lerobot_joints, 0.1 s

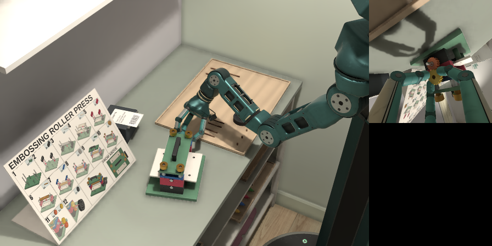R joints 66 33 85 21 -95 -119, 422 -382 73, 68 42 -60, 7 78 62, 21, tips 0 -11 146, 21 12 151, -19 11 151. Torso joints 597. Base. Camera 963 876 1303, -30 -70 -65, -92 39 1
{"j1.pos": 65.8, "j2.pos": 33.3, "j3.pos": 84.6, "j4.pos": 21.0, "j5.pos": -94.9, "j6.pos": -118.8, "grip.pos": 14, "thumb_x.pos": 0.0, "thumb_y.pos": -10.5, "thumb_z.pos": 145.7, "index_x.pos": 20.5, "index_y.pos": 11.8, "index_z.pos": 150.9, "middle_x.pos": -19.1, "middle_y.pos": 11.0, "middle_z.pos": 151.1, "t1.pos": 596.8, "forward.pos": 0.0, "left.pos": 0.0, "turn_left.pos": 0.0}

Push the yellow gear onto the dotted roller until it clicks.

{"j1.pos": 65.2, "j2.pos": 32.7, "j3.pos": 85.7, "j4.pos": 20.8, "j5.pos": -95.1, "j6.pos": -118.1, "grip.pos": 4, "thumb_x.pos": 0.0, "thumb_y.pos": -10.1, "thumb_z.pos": 145.9, "index_x.pos": 1.9, "index_y.pos": 1.6, "index_z.pos": 141.6, "middle_x.pos": -0.8, "middle_y.pos": 0.0, "middle_z.pos": 141.0, "t1.pos": 596.8, "forward.pos": 0.0, "left.pos": 0.0, "turn_left.pos": 0.0}
